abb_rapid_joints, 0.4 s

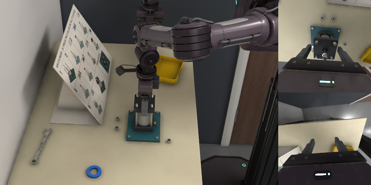R joints 98 62 -124 103 -63 -2 -140, 435 -327 946, 0 0 -100, -100 0 0, 69. L joints 101 36 -123 107 -62 1 -21, 438 159 972, 0 0 -100, 0 -100 0, 91. Torso joints 850. Base. Camera 424 1305 1995, 2 -76 -65, -100 -4 2
T_ROB_R: MoveAbsJ [98.1,61.6,-124.0,103.3,-62.6,-2.4,-140.2], vmax, fine, tool0;
T_ROB_R: g_MoveTo 69.5;
T_ROB_L: MoveAbsJ [101.2,35.9,-123.0,107.4,-62.1,0.8,-21.0], vmax, fine, tool0;
T_ROB_L: g_MoveTo 90.9;
Set_torso [850.4];
Set_base [0.0,0.0,0.0];

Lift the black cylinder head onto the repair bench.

T_ROB_R: MoveAbsJ [98.1,61.5,-124.0,103.2,-62.6,-2.3,-140.2], vmax, fine, tool0;
T_ROB_L: MoveAbsJ [101.1,35.7,-123.0,107.1,-62.2,0.9,-20.9], vmax, fine, tool0;
T_ROB_L: g_MoveTo 61.7;
Set_base [-0.1,-0.1,0.0];
